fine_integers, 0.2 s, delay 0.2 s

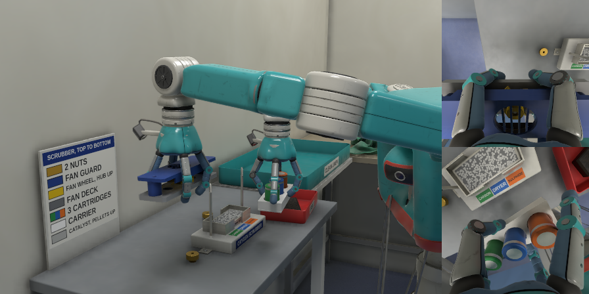R 404 55 927, 0 0 -100, -100 10 0, 46, tips 0 -30 122, 88 0 115, 0 29 122, -88 0 115. L 590 260 984, 0 0 -100, 38 -92 0, 61, tips 0 37 122, 31 0 121, 0 -37 121, -36 0 121. Base. Camera 446 1161 1251, 7 -98 -20, -100 -7 -1
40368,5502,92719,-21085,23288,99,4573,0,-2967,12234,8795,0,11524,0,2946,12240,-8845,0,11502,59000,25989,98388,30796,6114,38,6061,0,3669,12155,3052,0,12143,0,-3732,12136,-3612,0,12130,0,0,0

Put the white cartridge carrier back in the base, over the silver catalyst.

46399,3065,98566,-20660,23756,36,3099,0,-176,10859,7929,0,11992,0,-856,10039,-8015,0,12012,58972,25975,98492,30798,6113,45,4545,0,2212,11715,1752,800,11743,-500,-2314,11832,-1612,800,11630,-9,-2,1
